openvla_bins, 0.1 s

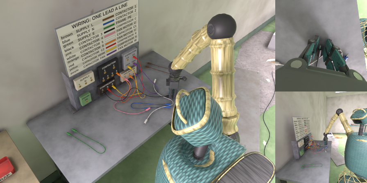R 234 20 1615, 3 70 71, -4 71 -70, 24. Base. Camera 1193, 0 -70 -72

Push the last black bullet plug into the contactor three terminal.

120 128 128 128 128 128 54 128 128 128
